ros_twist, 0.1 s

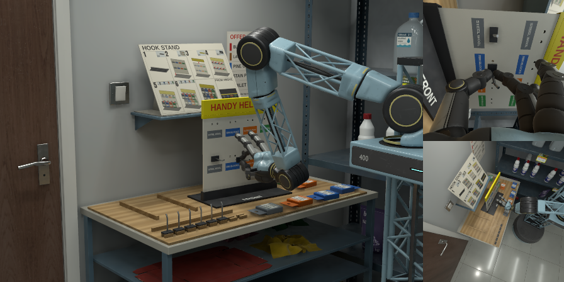R 178 -679 177, 6 -100 3, -2 3 100, 0, tips 0 -14 175, 30 95 176, 0 8 178, -30 100 175. Base. Camera 1481 1243 658, -51 -84 -17, -86 52 0

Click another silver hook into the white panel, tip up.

twist: {linear: {x: -0.028, y: -0.045, z: 0.003}, angular: {x: -0.17, y: 0.05, z: 0.07}}
gripper: {position: 0.001}
thumb: {thumb_x: 0.000, thumb_y: 0.000, thumb_z: 0.000}
index: {index_x: 0.000, index_y: 0.000, index_z: 0.000}
middle: {middle_x: 0.000, middle_y: 0.000, middle_z: 0.000}
ring: {ring_x: 0.000, ring_y: 0.000, ring_z: 0.000}
cmd_vel: {linear: {x: 0.000, y: 0.000}, angular: {z: 0.00}}
